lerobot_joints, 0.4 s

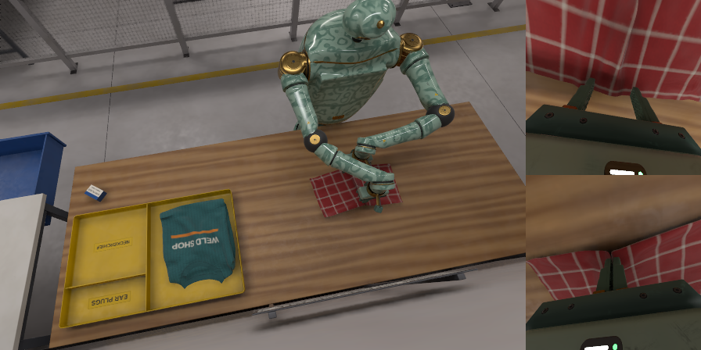R joints 78 -2 -72 51 97 -108 -96, 580 -1 39, 0 1 -100, -1 -100 -1, 2. L joints 92 10 -105 97 107 -89 115, 420 -8 31, 0 0 -100, -1 -100 0, 64. Torso joints 289. Base. Camera 882 -489 1137, -42 5 -91, 18 98 -3
{"right_j1.pos": 78.0, "right_j2.pos": -1.7, "right_j3.pos": -72.4, "right_j4.pos": 50.6, "right_j5.pos": 97.2, "right_j6.pos": -108.1, "right_j7.pos": -96.0, "right_grip.pos": 2, "left_j1.pos": 91.9, "left_j2.pos": 10.2, "left_j3.pos": -104.9, "left_j4.pos": 96.9, "left_j5.pos": 106.8, "left_j6.pos": -89.0, "left_j7.pos": 114.8, "left_grip.pos": 59, "t1.pos": 288.8, "forward.pos": 0.0, "left.pos": 0.0, "turn_left.pos": 0.0}

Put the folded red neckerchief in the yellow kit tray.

{"right_j1.pos": 78.0, "right_j2.pos": -1.7, "right_j3.pos": -72.4, "right_j4.pos": 50.6, "right_j5.pos": 97.2, "right_j6.pos": -108.0, "right_j7.pos": -96.0, "right_grip.pos": 5, "left_j1.pos": 90.0, "left_j2.pos": 10.0, "left_j3.pos": -105.5, "left_j4.pos": 95.6, "left_j5.pos": 104.8, "left_j6.pos": -87.9, "left_j7.pos": 113.8, "left_grip.pos": 59, "t1.pos": 288.7, "forward.pos": -0.1, "left.pos": 0.0, "turn_left.pos": 0.0}
